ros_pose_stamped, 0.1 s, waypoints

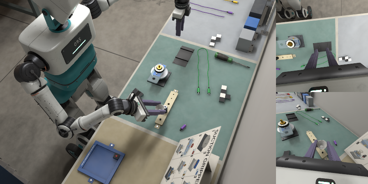R 582 -11 99, 47 64 -60, 81 -59 0, 41. L 476 419 186, 0 0 -100, -10 100 0, 35. Base. Camera 906 -639 1243, -33 47 -82, 86 50 -6
right_pose: {position: {x: 0.5823, y: -0.0109, z: 0.0993}, orientation: {x: -0.799, y: -0.405, z: -0.397, w: 0.201}}
right_gripper: {position: 0.0415}
left_pose: {position: {x: 0.4763, y: 0.4191, z: 0.1858}, orientation: {x: -0.050, y: 0.999, z: 0.002, w: 0.002}}
left_gripper: {position: 0.0346}
base: {forward: 0.0000, left: 0.0000, turn_left: 0.000}

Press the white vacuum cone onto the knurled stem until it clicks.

right_pose: {position: {x: 0.5615, y: 0.0189, z: 0.1193}, orientation: {x: -0.780, y: -0.440, z: -0.388, w: 0.218}}
right_gripper: {position: 0.0298}
left_pose: {position: {x: 0.4763, y: 0.4192, z: 0.1857}, orientation: {x: -0.042, y: 0.999, z: 0.002, w: 0.002}}
base: {forward: 0.0000, left: -0.0001, turn_left: 0.000}
